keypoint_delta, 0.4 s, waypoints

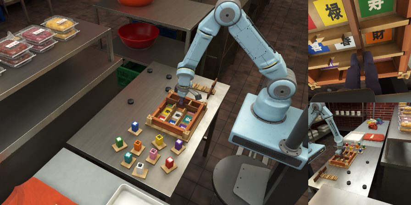R 167 852 980, 0 100 0, 49 0 87, 7. Camera 938, 2 66 75, 100 -3 0

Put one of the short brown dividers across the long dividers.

R502510499499499507493499495
